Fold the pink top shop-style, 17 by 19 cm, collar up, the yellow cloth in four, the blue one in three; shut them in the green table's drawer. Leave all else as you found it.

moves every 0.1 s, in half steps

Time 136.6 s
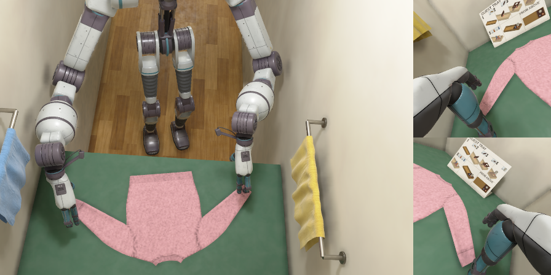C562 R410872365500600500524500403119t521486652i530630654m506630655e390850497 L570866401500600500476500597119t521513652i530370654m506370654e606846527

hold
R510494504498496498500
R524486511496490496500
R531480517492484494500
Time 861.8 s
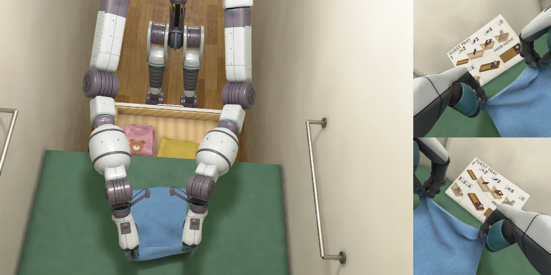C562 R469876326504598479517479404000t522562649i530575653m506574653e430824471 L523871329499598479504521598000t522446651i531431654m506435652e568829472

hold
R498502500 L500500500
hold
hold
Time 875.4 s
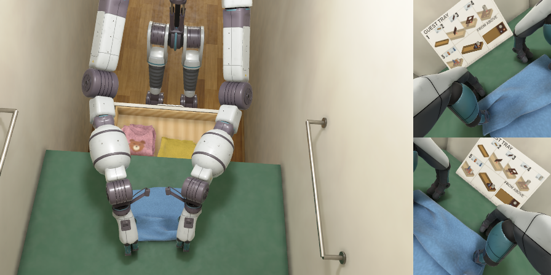C562 R466892339500600500516500401052t521522653i530594655m506594654e429826474 L518890343500600502506498600042t521473653i530411654m506411654e565831474

R500500502
hold
hold
hold
R500500498498500500500t501502500i500499500 Lt500499500
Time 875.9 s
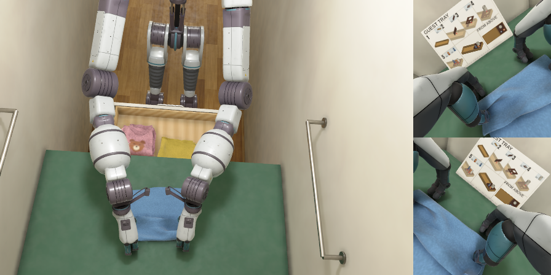C562 R466892340500600500516500401052t521522653i530594655m506594654e428827474 L518890343500600502506498600042t521473653i530411654m506411654e565831474

R500500498496500500500t500506500i500496500m500497500 L500500498t500495500i500503500m500503500
R500500498494500498500t500507500i500495500m500496500 L500502496t500494500i500504500m500504500
R500500496494500498500i500495500m500496500 L498502494t500495500i500504500m500504500
R500502494t500505500i500495500m500496500 L500502494t500495500i500504500m500504500
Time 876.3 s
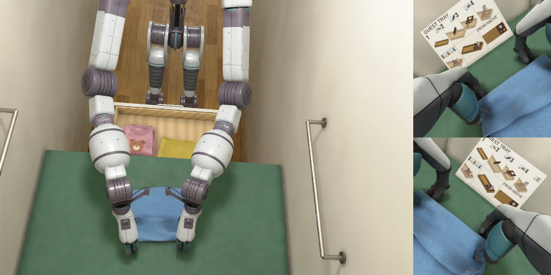C562 R466891339501600497516497401043t521527653i530590655m506590654e428828475 L518890343500600502506498600033t522468653i530415654m506414654e564830473

R500502492i500495500m500496500 L500500494t500496500i500504500m500504500
R502502492t500500499i500495500m500496501 L500502494t500496500i500504500m500504500
R502502492t500499500i500495500m500496501 L500500494t500496500i500504500m500504500
R500502492i500495500m500495500 L500500496t500496500i500504500m500504500
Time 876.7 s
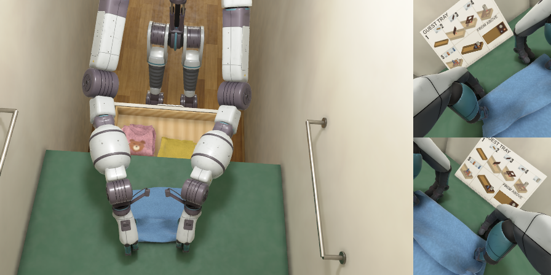C562 R467892337501600496516496401037t521527653i530583655m506586655e429827474 L518891341500600502506498600023t522463653i530419654m506419654e564829472

R500502492i500495500m500494500 L500500496t500496500i500504500m500504500
R502502492i500495500m500494500 L500502496t500496500i500504500m500505500
R502502492i500495500m500495500 L498500494t499495500i500504500m500505500
R500502492i500494500m500494500 L498500494t499495500i500504500m500505500
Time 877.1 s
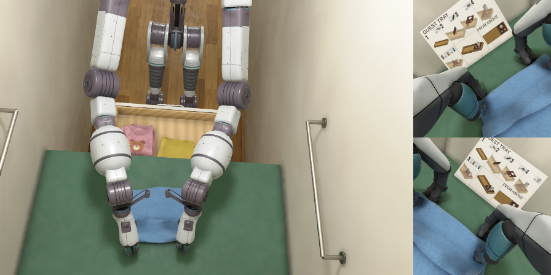C562 R467892336501600497516497401032t521525654i530577655m506578655e430825472 L518891341500600502506498600013t522458653i530424654m506425654e563829472

R498502492i500494500m500494500 L500500494t500495500i500505500m500505500
R500502490i500494500m500494500 L500500494t500495500i500505500m500505500
R500502490i500494500m500494500 L498500494t500495500i500505500m500505500
R500504492i500494500m500494500 L498500494t500495500i500505500m500505500
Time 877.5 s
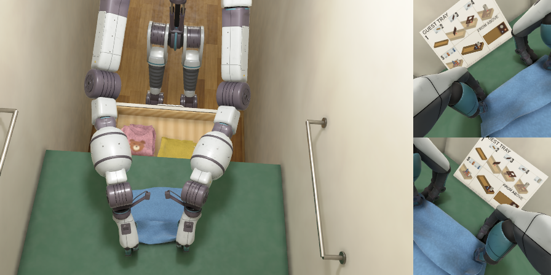C562 R467891335501600497516497401025t521526654i530571655m506572655e432824471 L518891340500600502506498600003t521453654i530429655m506430654e562828471

R500504492i500494500m500494500 L500500496t500494500i500505500m500505500
R500504492i500493499m500494499 L500500496t500493500i500506500m500505500
R500504492i500494499m500494499 L500500496t500496499i500508499m500506500
R502504492t501509499i500497499m500499499 Lt500494498i500506498m500502499
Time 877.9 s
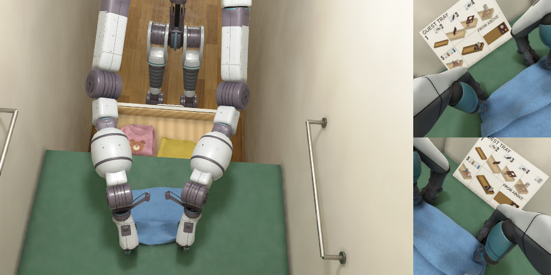C562 R467892333501600497516497401018t521524654i530562655m506564654e433822469 L518890339500600502506498600000t521452655i530432656m506435656e562827470

R502504490t501520497i499493497m500497498 Lt501483495i499512496m500506497
R500504490t503529494i499487495m500494497 Lt503472490i499517493m501508495
R500502492t503529492i499485494m501492497 Lt503467487i499522491m501511495
R500500492t502523493i499486494m501493497 Lm501510495
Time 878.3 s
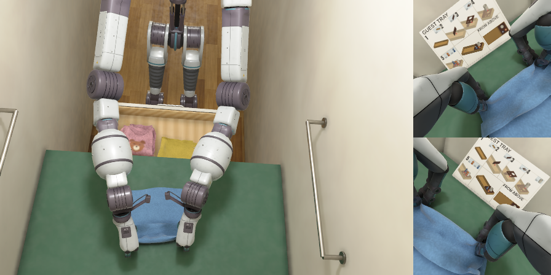C562 R468892332501600497516496401000t522538652i531557653m506560652e435821468 L518890339500600502506498600000t522450655i534433656m506436655e562827470

Rt502524493m501493498
Rt502524492i496488494m500492497 Li490515493
Rt503525492
Li491516493
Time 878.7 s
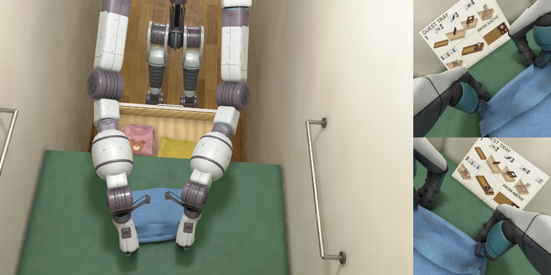C562 R468892331501600496516496401000t522538653i531556653m506558653e435820468 L518890339500600502506498600000t520448654i536436655m505436655e562827470

Ri496489495 Li494519492
Rt502526491i495490495
hold
Ri498487494
hold
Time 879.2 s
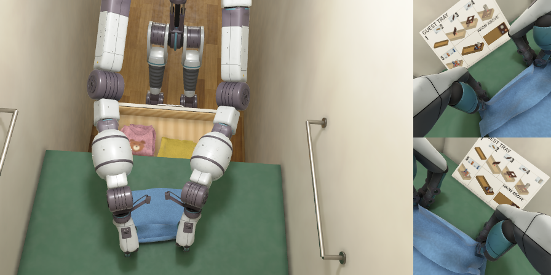C562 R468892331501600496515496401000t521539653i530556652m505558653e435820468 L518890339500600502506498600000t519448654i535435656m505435655e562827470

R498498502 L500498502
R498494504 L500494504
R498488506502500502500i497488494 L500490508
R496484510 L500486510498500500500
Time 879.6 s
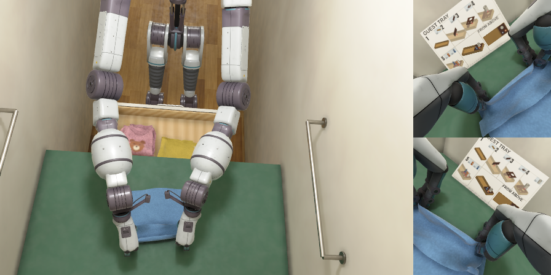C562 R467891332501600496516496401000t522539653i531556653m505558653e434821468 L518889339500600502506498600000t519448654i535435656m505435655e563828471

R496480512502500500500 L500484512
R493480514i495491496 L499484514
R494476512502500500500 L499482514
R494476512t503525492 L499480514
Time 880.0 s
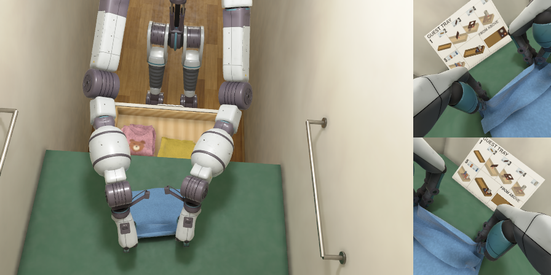C562 R467886334500600498515498401000t521540652i533555652m506556653e430823471 L517886342500600501505499600000t519448654i535435656m505435655e565830473

R494480512502500500500i496489495 L500484512500500500500
R494484510504500500500 L500488510498500500500
R496486508 L500490508
R496490504 L500492506
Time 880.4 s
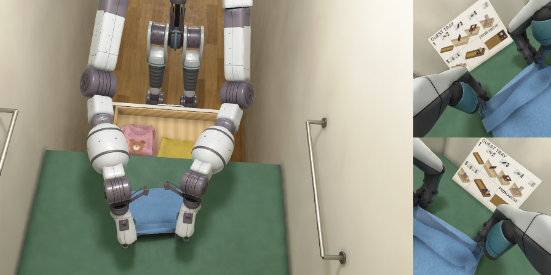C562 R466881337500600499515499401000t521541653i533556653m506557653e427824472 L517882345500600499506501600000t519448654i535434656m505435655e567832475

R496496502
hold
hold
L502502500
R498500500
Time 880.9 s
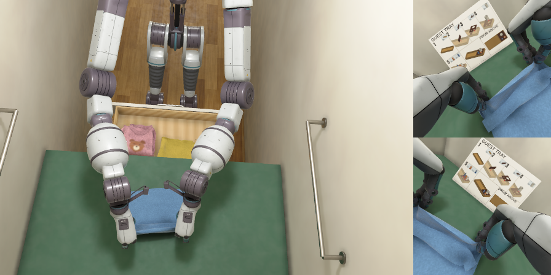C562 R466881337500600500515500401000t521541653i533556653m506557653e427824472 L517881345500600500506500600000t519448654i535434656m505435655e567832475

R498498504 L502500504
R498494508 L504494508
R497492514498500500500 L504490512498500500500
R497488516 L503488514
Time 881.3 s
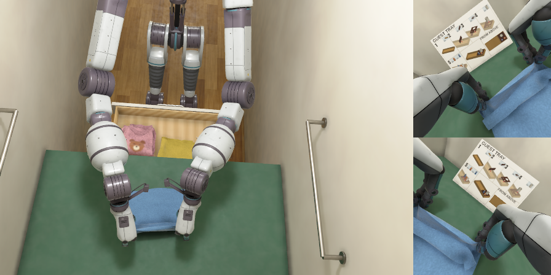C562 R466880339500600499515499401000t521541653i533556653m506557653e425825473 L517880346500600499505501600000t519448654i535434656m505435655e569833476

R497486520498500500500 L503488518498500500500
R497482524496500500500 L503482520498500500500
R497480528 L503480522496500500500
R497478532496500500500 L503478526e525510515
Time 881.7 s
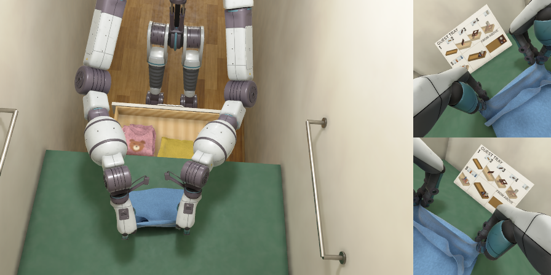C562 R465875344500600496515496401000t521541653i533556653m506557653e421829478 L517876351500600496505504600000t519448654i535434656m505435655e572836480

R499474534 L505476530496500500500
R497474536496498500500e465514527 L505474530496502500500
R499474534496498498500 L505476530496502500500
R497474534496500498500 L505474530
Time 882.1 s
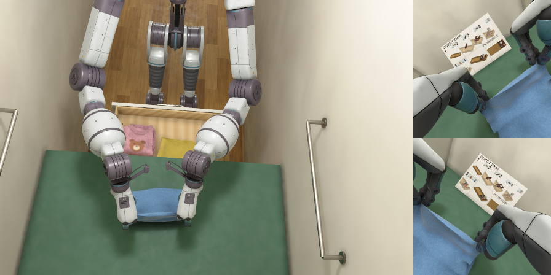C562 R466869352501600493515492401000t521541653i533556653m506557653e414833484 L517870358499600492506508600000t519448654i535434656m505435655e577839484

R497478534 L503480530498500500500
R497480530498500500500 L503478524498500500500
R497482524498500500500 L505480520498500500500
R497484520498500500500 L505486518498500500500
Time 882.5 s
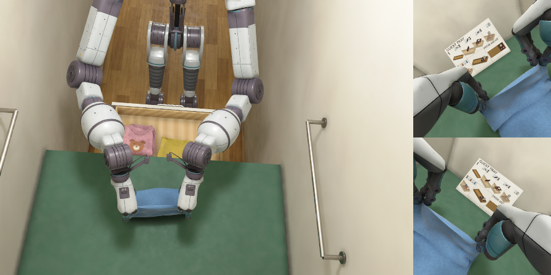C562 R466866358501600491515491402000t521541653i533556653m506557653e410836489 L517866363499600491506509599000t519448654i535434656m505435655e580841487

R497486516498498500500 L505490514
R497490514 L504488510498500500500
R496494510500500500500 L504492506
R496496504 L502498504
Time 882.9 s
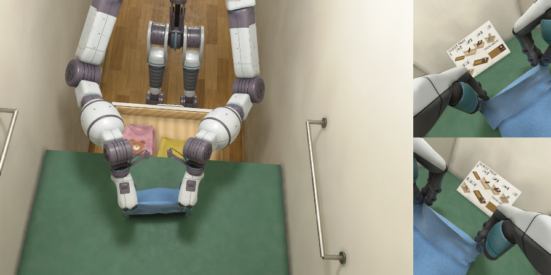C562 R466863361502599490515489402000t521541653i533556653m506557653e408837491 L517863365499599489506511599000t519448654i535434656m505435655e582842489

L502500500
hold
hold
hold
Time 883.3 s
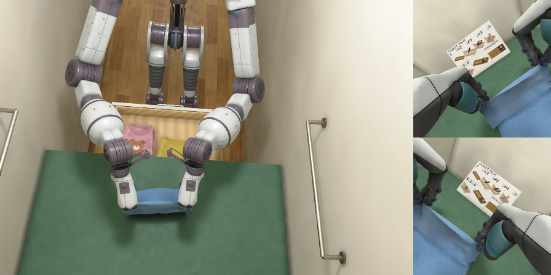C562 R466863361502599490515490402000t521541653i533556653m506557653e408837491 L517863365499599489506511599000t519448654i535434656m505435655e582842489

hold
hold
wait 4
R498494502498500500500 L506494502
R500488506 L506488506498500500500
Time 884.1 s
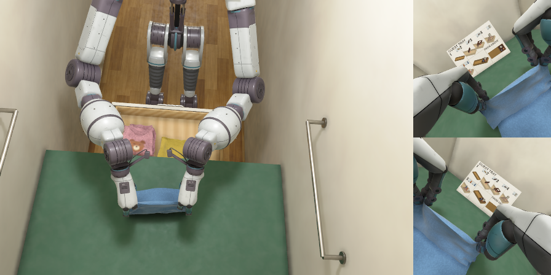C562 R466863361502599490515490402000t521541653i533556653m506557653e408837491 L517863365499599489506511599000t519448654i535434656m505435655e582842489

R500484510496500500500 L508486508
R502482510 L508486508496502500500
R504482512496500500500 L510482510496502500500
R504478512496500500500 L510478510496500500500
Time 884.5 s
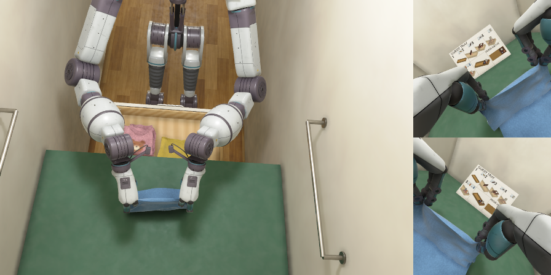C562 R466859363502599487515487402000t521541653i533556653m506557653e407838493 L518860367499599487507513599000t519448654i535434656m505435655e584842491

R505476516496500500500 L510474512496500500500
R505472518494500500500 L511472514494502500500
R507470520494500500500 L513470517494502500500
R509466522494502500500 L513468517494502500500
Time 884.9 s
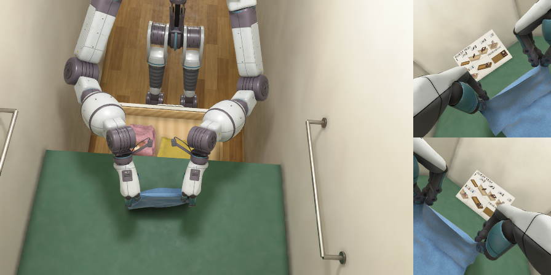C562 R469853367503598483514482403000t521541653i533556653m506557653e406839495 L520853371499598482508518598000t519448654i535434656m505435655e587843493

R509464522492502500500 L515464517494502500500
R509466524492502500500 L515466519492502502500
R509466526492502500500 L515466521492502502500
R509464526492502498500e490502510 L517464519492502500500e530496509
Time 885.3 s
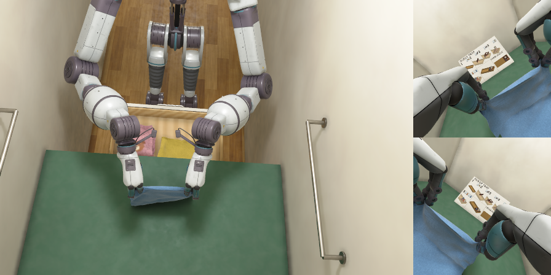C562 R471845372503597477512476404000t521541653i533556653m506557653e405841498 L523846375497597477509523597000t519448654i535434656m505435655e592844496

R509464524494502500500 L517464517492504500500
R509468522494502500500 L515468517494504500500
R511472522494502500500 L515472517494502502500
R509474520494502500500 L515474515494502502500
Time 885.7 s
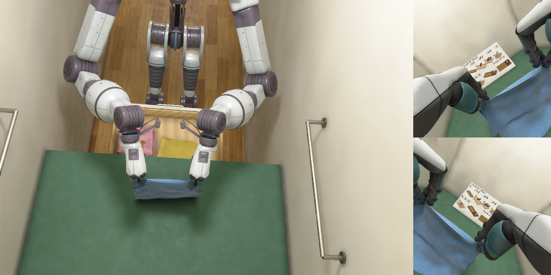C562 R473839377503596472511472405000t521541653i533556653m506557653e404842500 L525839378497596472511528595000t519448654i535434656m505435655e597843498

R509476518494502500500 L516476513494502500500
R507478516494502500500 L514478509
R505482514496502500500 L512482508496502500500
R504484510496502500500 L510484506496502500500
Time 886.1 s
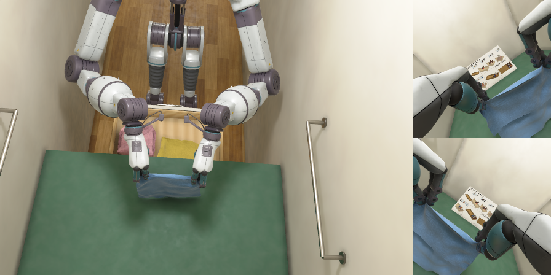C562 R476834381503595468509467406000t521541653i533556653m506557653e404843501 L528834381496595468512532594000t519448654i535434656m505435655e601843500

R504486510 L510486506496500500500
R504488508498500500500 L508488504
L506494502498500500500
R498498502
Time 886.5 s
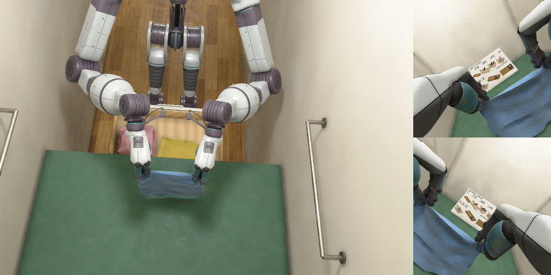C562 R477831383503594466508466406000t521541653i533556653m506557653e405844501 L529831382496594466512534593000t519448654i535434656m505435655e602843501

hold
hold
hold
hold
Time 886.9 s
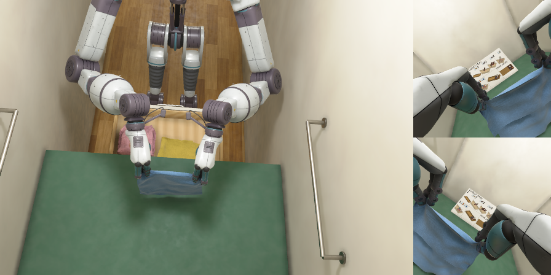C562 R477831383503594466508466406000t521541653i533556653m506557653e405844501 L529831382495594466512535593000t519448654i535434656m505435655e602843501

hold
hold
hold
hold
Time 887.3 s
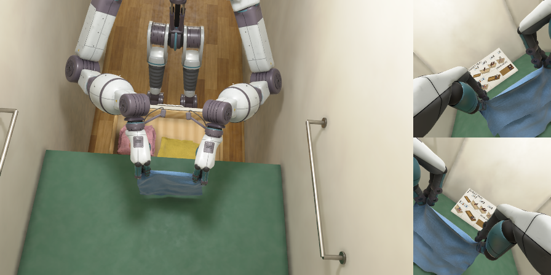C562 R477831383503594466508466406000t521541653i533556653m506557653e405844501 L529831382495594466512535593000t519448654i535434656m505435655e602843501

hold
hold
hold
hold
hold
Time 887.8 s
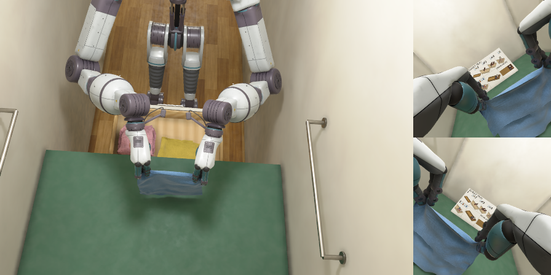C562 R477831383503594466508466406000t521541653i533556653m506557653e405844501 L529831382495594466512535593000t519448654i535434656m505435655e602843501

hold
hold
B499500500
B492500500
B481501500
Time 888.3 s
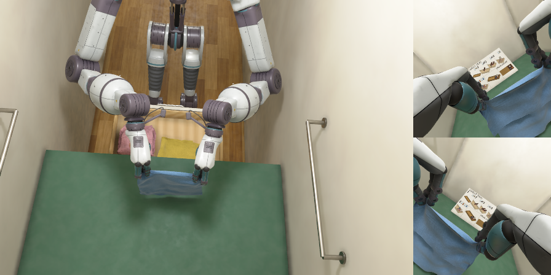C562 R477831383503594466508466406000t521541653i533556653m506557653e405844503 L529831382495594466512534593000t519448654i535434656m505435655e602843503

B468502500
B456503501
B446503501
B440503501
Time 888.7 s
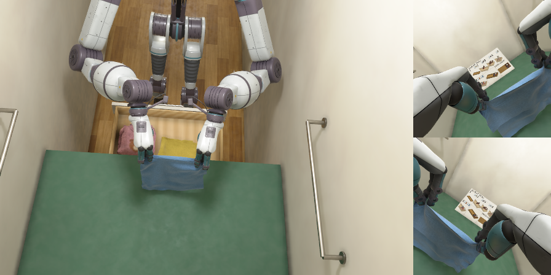C562 R479831402503594466508466406000t521541653i533556653m506557653e407844520 L531832400496594466512534593000t519448654i535434656m505435655e603843520

B437503500
B437503500
B440503501
B445503501
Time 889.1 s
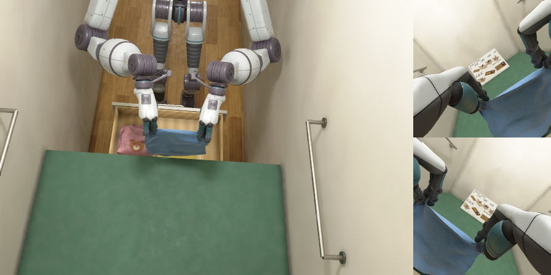C562 R481831429504594466508466406000t521541653i533556653m506557653e408844547 L533831428496594466512535593000t519448654i535434656m505435655e605843548

B452503501
B462502500
B474501500
B487501500
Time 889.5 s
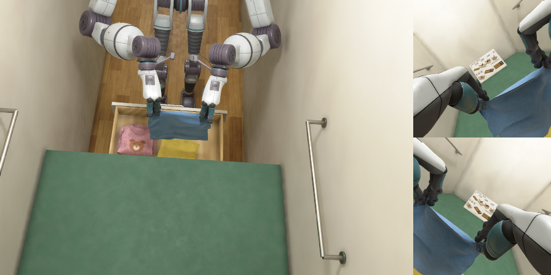C562 R483830448503594465508465407000t521541653i533556653m506557653e410844564 L534831447496594465512535593000t519448654i535434656m505435655e607843565

hold
hold
hold
hold
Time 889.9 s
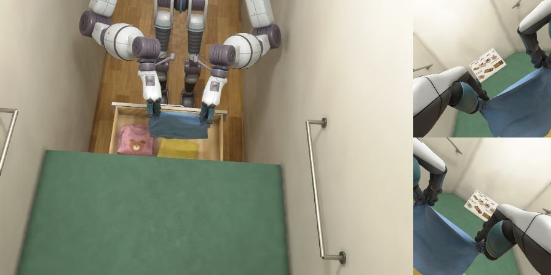C562 R483832446504594466508466406000t521541653i533556653m506557653e410844565 L534832445496594466512534593000t519448654i535434656m505435655e607843566

hold
hold
hold
hold
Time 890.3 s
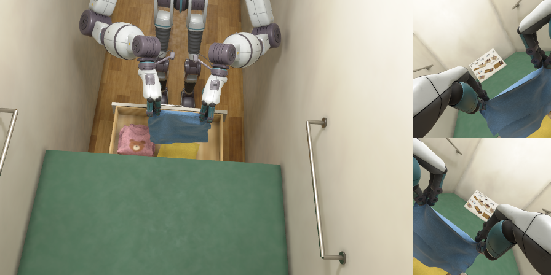C562 R483831447504594466508466406000t521541653i533556653m506557653e410844565 L534831447496594466512535593000t519448654i535434656m505435655e607843566

hold
R500500500 L500500500
hold
hold
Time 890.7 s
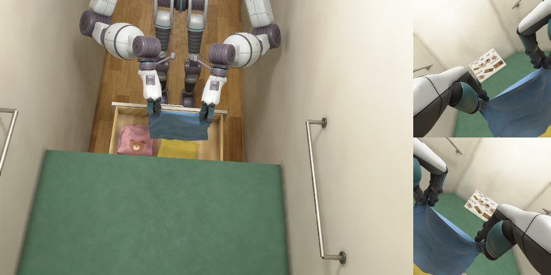C562 R483831447503594466508466406000t521541653i533556653m506557653e410844565 L534831446496594466512535593000t519448654i535435656m505435655e607843566

hold
hold
hold
hold
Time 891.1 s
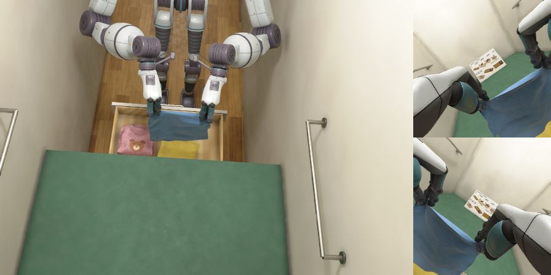C562 R483831447503594466508466406000t521541653i533556653m506557653e410844565 L534831446496594466512535593000t519448654i535435656m505435655e607843566

hold
hold
hold
hold
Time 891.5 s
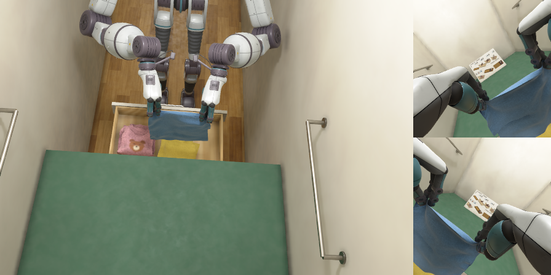C562 R483831447503594466508466406000t521541653i533556653m506557653e410844565 L534831446496594466512535593000t519448654i535435656m505435655e607843566

hold
hold
hold
hold
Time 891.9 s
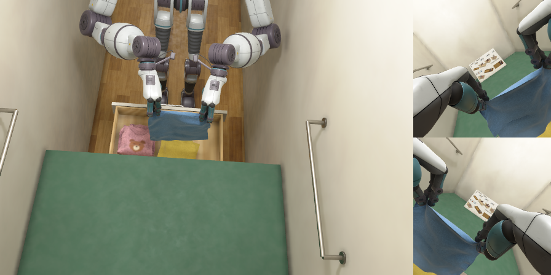C562 R483831447503594466508466406000t521541653i533556653m506557653e410844565 L534831446496594466512535593000t519448654i535435656m505435655e607843566

hold
hold
hold
hold
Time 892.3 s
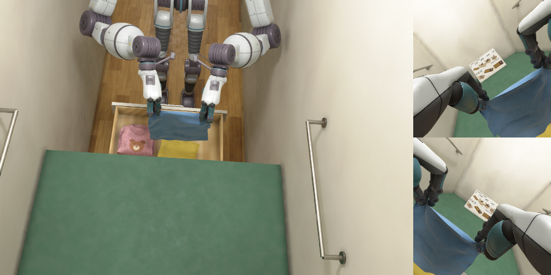C562 R483831447503594466508466406000t521541653i533556653m506557653e410844565 L534831446496594466512535593000t519448654i535435656m505435655e607843566

hold
hold
hold
hold
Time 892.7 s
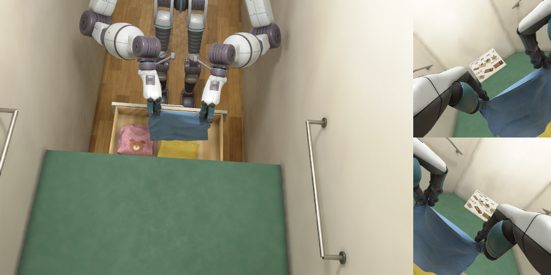C562 R483831447503594466508466406000t521541653i533556653m506557653e410844565 L534831446496594466512535593000t519448654i535435656m505435655e607843566

hold
hold
hold
hold
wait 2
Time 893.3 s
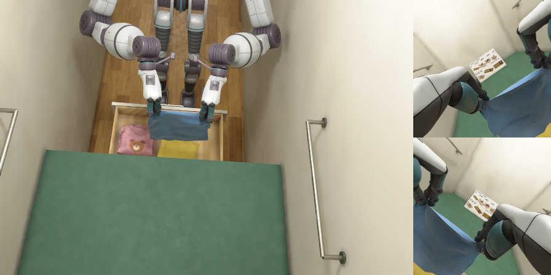C562 R483831447503594466508466406000t521541653i533556653m506557653e410844565 L534831446496594466512535593000t519448654i535435656m505435655e607843566

L502498498e482514505
Le459528512
Le447534516
L500498500e443532516
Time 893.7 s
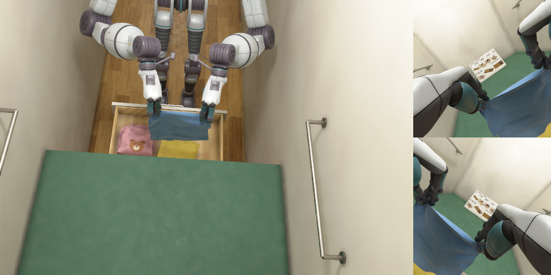C562 R483831447503594466508466406000t521541653i533556653m506557653e410844565 L534831446495594466512535593000t519448654i535435656m505435655e600847568

Le449528514
hold
hold
hold
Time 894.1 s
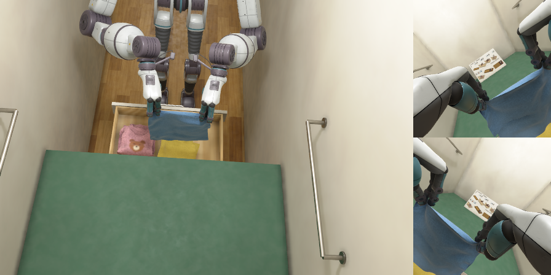C562 R483831447504594466508466406000t521541653i533556653m506557653e410844565 L534831446496594466512535593000t519448654i535435656m505435655e593851570

hold
hold
hold
hold
R502506500 L506506498
